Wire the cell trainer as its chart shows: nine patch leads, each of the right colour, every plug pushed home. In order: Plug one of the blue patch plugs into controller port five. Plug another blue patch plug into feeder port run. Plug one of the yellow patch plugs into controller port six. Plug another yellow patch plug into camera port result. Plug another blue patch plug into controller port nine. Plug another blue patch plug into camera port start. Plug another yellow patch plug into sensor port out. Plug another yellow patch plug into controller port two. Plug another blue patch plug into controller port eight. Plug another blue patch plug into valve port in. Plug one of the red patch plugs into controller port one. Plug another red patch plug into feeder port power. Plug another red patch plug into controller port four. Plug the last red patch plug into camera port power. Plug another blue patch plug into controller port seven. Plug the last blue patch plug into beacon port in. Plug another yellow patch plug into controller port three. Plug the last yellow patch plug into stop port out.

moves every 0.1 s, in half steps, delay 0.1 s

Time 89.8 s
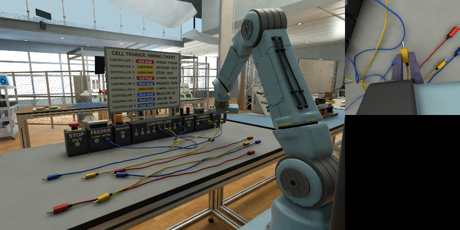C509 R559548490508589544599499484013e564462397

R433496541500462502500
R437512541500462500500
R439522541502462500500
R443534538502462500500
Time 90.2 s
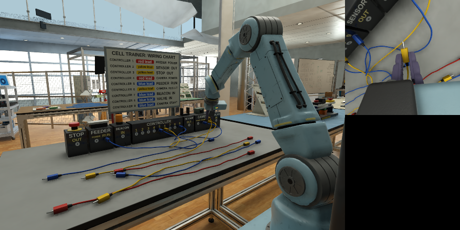C509 R545547499495590544599499513013e564466405

R448542536500462500500
R458542533500462500500
R470538526500464502500
R479528518500472502500
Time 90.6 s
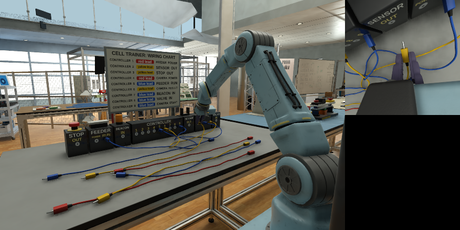C509 R534555507483590541591499541013e566473417

R487520515500480500500
R489510513
R491504513
hold
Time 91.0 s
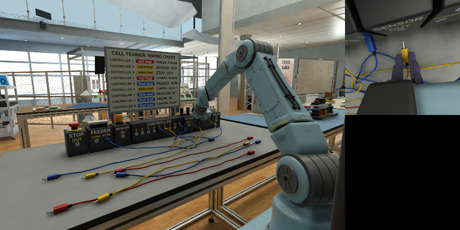C509 R530560511476590537583499555013e569478423

R498500502
hold
R500500500500498500500
hold
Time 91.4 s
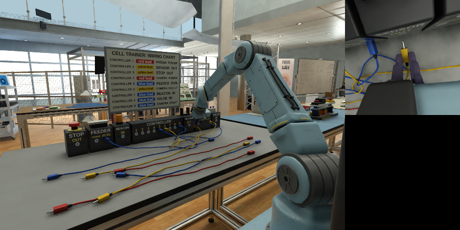C509 R529560512476589538583499555013e568478424

hold
hold
R500502504
R499502508
R497502510
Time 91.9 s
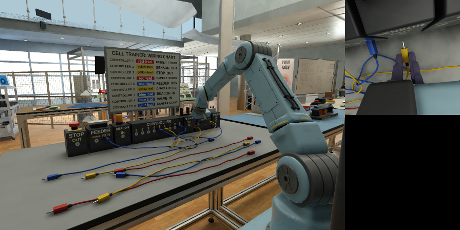C509 R529560512476589537583499556013e568479424

R495500508
R495500508500500498500
R495500508
R495498508500500500500
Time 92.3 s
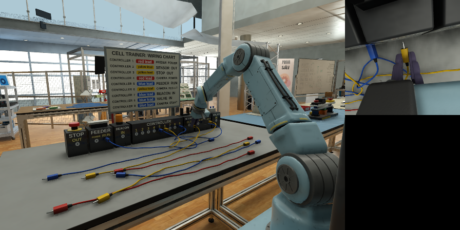C509 R528560514476590537583499556013e567480426

R494498506
R494500506
R493500509
R493500511
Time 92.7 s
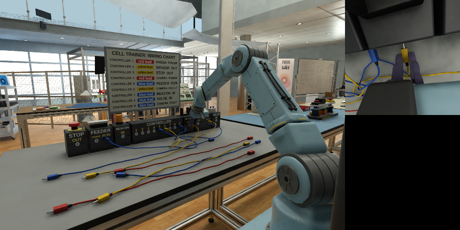C509 R527560516476590537583499556013e566481427

R493500511
R493500511
R491500513
R491500513
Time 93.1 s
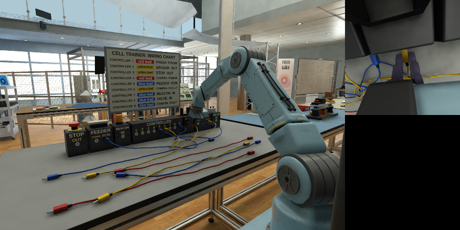C509 R526560517477590537583499556013e565483428

R491500513
R491500513
R498502502500500500500
hold
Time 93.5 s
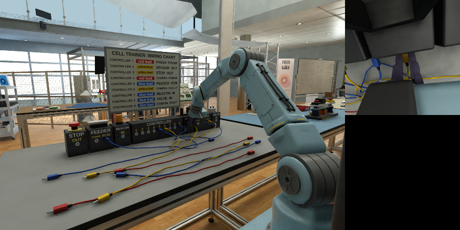C509 R526560518477590536583499555013e565484429

hold
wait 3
R500500500
hold
hold
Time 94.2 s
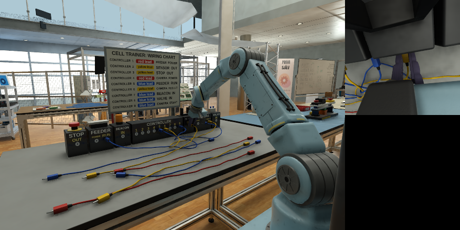C509 R526560518477590536583499556013e565483429

hold
hold
R500500500500500500514
R500500500500500500508
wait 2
R500498500
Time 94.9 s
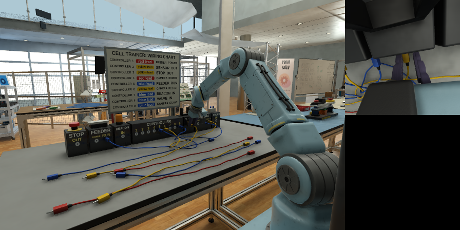C509 R526560518477590536583499556021e565483429

R498494496502500500500
R500482494502498502500
R502470494
R494464478500496500504
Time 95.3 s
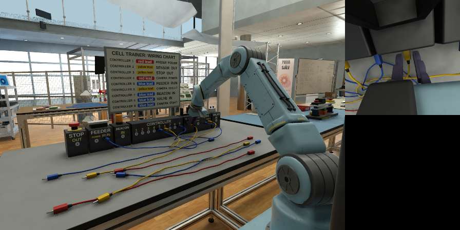C509 R526557517476590537583499556021e565482427

R476464448500490500500
R458468425500482500500
R448480416500474500500
R441488410500470500500
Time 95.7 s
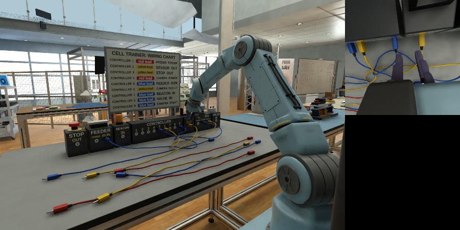C509 R519550505472590535577499564025e566475420

R439490410500468500500
R437494410500468500500
R437498412500468500500
R439496410498468500500
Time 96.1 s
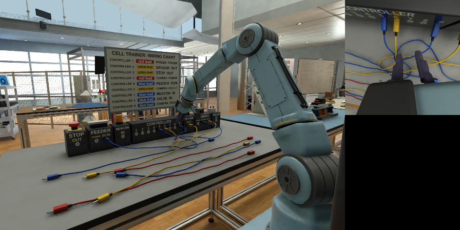C509 R506548485465589527559499581025e566469411

R437498410498468500500
R437500410500468500500
R437502410500468500500
R437502410500470500500
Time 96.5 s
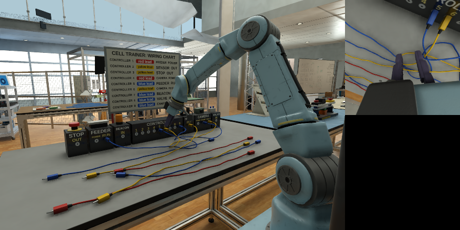C509 R492548465459590518538499593025e564466405

R435502410500468500500
R437502410498468502500
R439504412498468502500
R437506410500468500500
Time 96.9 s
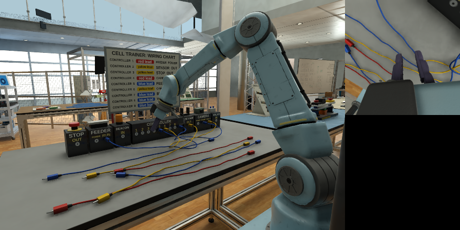C509 R478549446456589507514500599025e561465402

R437508412500468500500
R437508412498468500500
R437510410500468500500
R437510410500468500500
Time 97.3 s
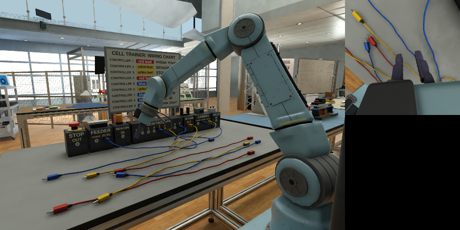C509 R464550426456589496489500599025e554466401

R439512412500470500500
R440516414500470500500
R439520412498468502500
R446524422498468502500
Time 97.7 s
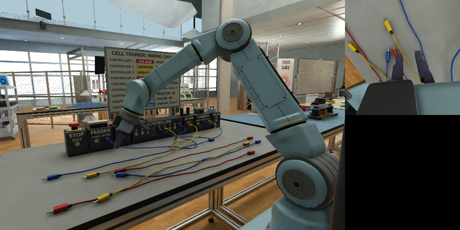C509 R450553406458590485466499594025e544469401

R453528433500468500500
R466530450500472500500
R482528471500480500500
R491522487500488500500
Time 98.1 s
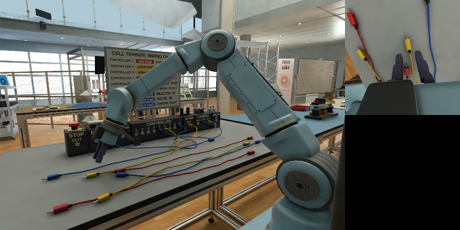C509 R441560393462589476446500584025e533476404

R489514491
R490508497
hold
hold
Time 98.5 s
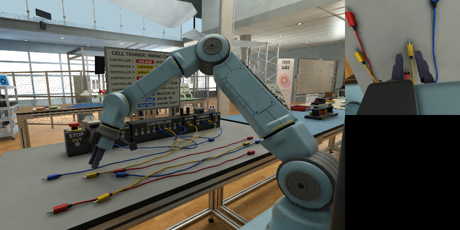C509 R439563392463589474443500582025e530479405

hold
hold
R498510502
R494520504500502500500
R494528504498504500500
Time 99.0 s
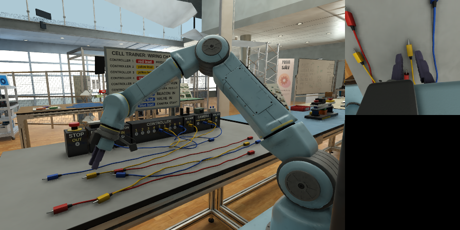C509 R439564392463589475443500582025e530479405

R498532502500506502500
R500528502
R498518500500500500475
R498510502
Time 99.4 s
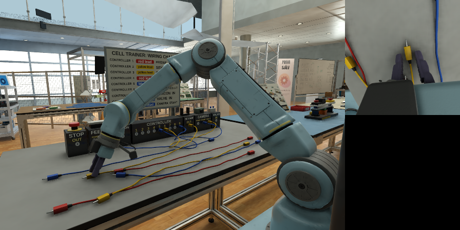C509 R438570393462589476445500584025e527482406

R498504504
hold
hold
hold
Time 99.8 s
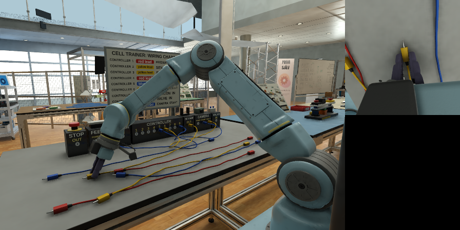C509 R438571393462589475445500584013e527483407

hold
hold
R502490502500508500500
R505476508500518500500
R509464515500526500500
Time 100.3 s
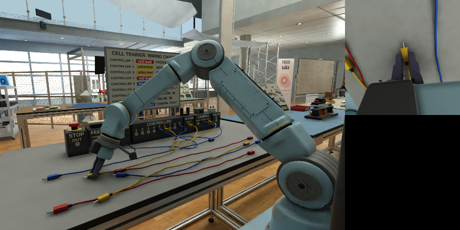C509 R438570394461589476448500585013e527482406

R514456527500532500500
R523448542500536500500
R528444552500536500500
R531448562500536498500
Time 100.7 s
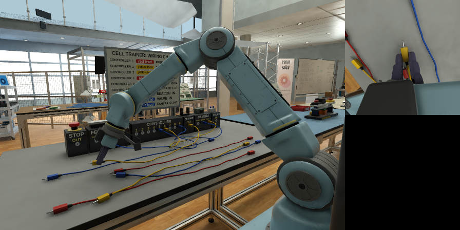C509 R441560400457589486469500595013e534474400

R531456566500536498500
R533462570500536500500
R535468574502536500500
R536476576502536500500
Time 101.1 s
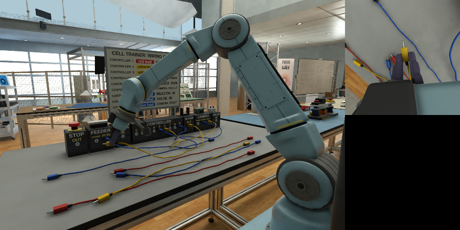C509 R448550414455589498497500600013e541468395

R536482578500536500500
R536488578500536500500
R536494580500536500500
R536502582500538500500
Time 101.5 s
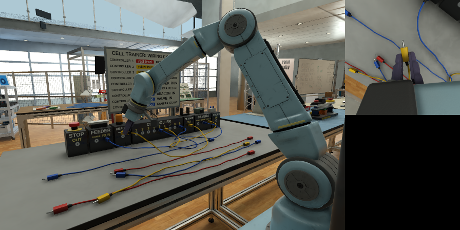C509 R457546431456589511524500597013e545465393

R536510580500536498500
R534518578502536498500
R530524580502538500500
R526530578500536500500
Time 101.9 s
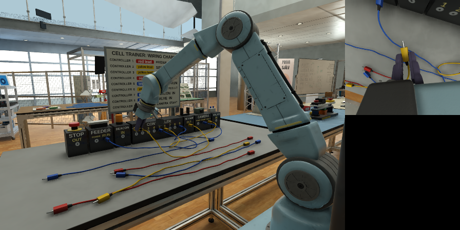C509 R465548449461589523551499586013e544466395

R523536574500536500500
R517538563500538500500
R510536549500536500500
R503528536502528498500
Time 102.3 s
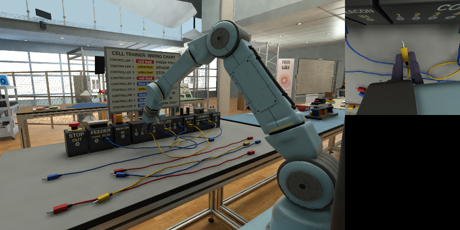C509 R470555465469589533573500569013e538471399

R498520522502520498500
R493512517500512500500
R491504515
R495500508
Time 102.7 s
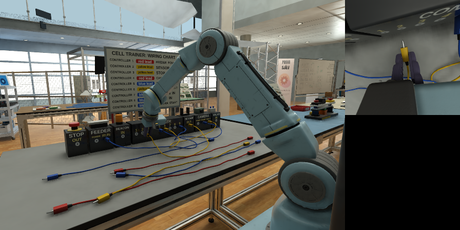C509 R469560471476589538583499556013e532475400

hold
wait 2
R500500500
R498498504
R497498508
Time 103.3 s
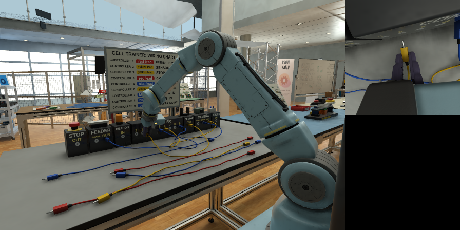C509 R469560472476589538583499556013e531476401

R495500508
R494500506
R494500506
R495500508
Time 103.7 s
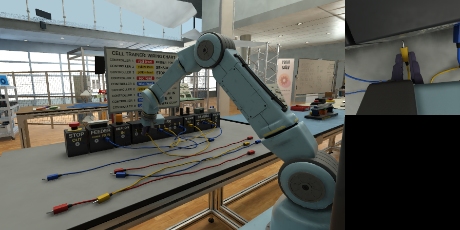C509 R468560474476589538583499556013e531477402

R495500508
R495500508
R495500510500498500500
R491498511500498500500
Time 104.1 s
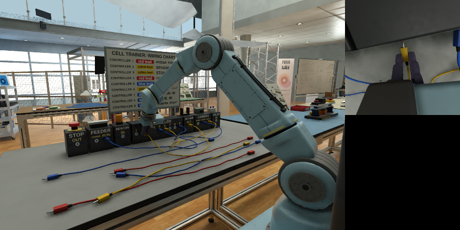C509 R467560475476590537583499555013e530478403

R491498509
R491498509
R491498511
R489500513
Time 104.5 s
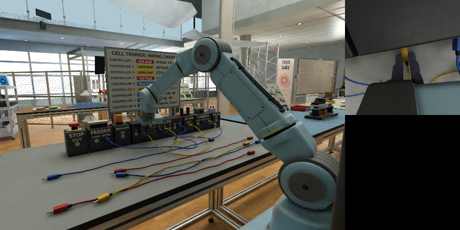C509 R466560477477590537583499555013e529479404

R489500515
R489498513
R498500500500500500500
R498500500502498502500
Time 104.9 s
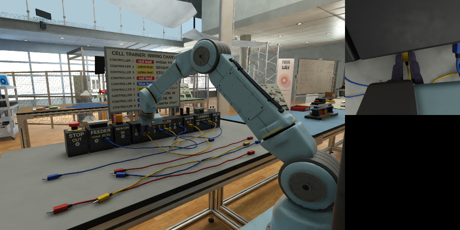C509 R465560478477590536583499555013e528480405

hold
hold
hold
hold
R498500500500500502514
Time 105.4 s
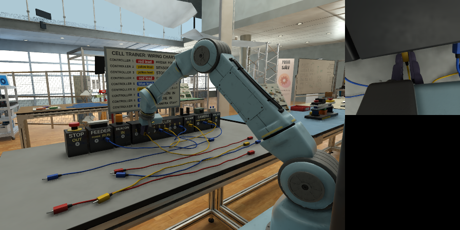C509 R465560478476590537583499556013e529480405

R498498500502500502508
hold
R500500500500498500500
R500500500
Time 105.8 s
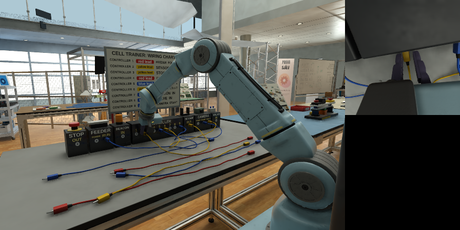C509 R465560478476589537583499556021e529480405

R500494498
R500486494
R502474494
R499466486500498500504
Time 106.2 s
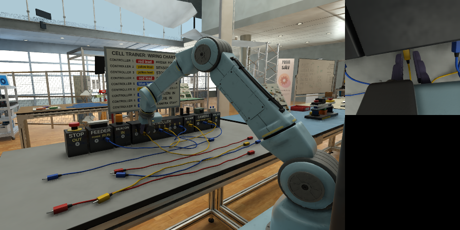C509 R465558477476590537583499556021e529479404

R489462465500490500500
R476466442500482500500
R463476431500472500500
R455486427500466500500
